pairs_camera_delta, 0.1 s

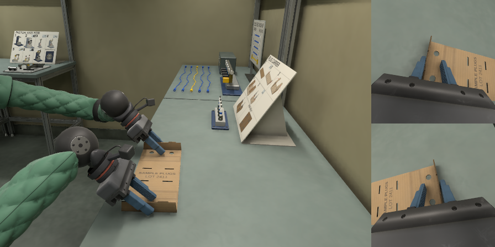R -86 187 634, 69 65 30, -2 44 -90, 36. L -80 82 893, 69 69 21, -2 31 -95, 37. Base. Camera 430, 2 -93 -38

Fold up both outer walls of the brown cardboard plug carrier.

R: position x=+0 y=-4 z=+5 rotation rx=+0.7 ry=-0.3 rz=+0.0 grip=+1 | L: position x=-1 y=-2 z=-4 rotation rx=-0.8 ry=+0.0 rz=+0.0 grip=-1 | base forward=+0 left=+0 turn_left=+0.0
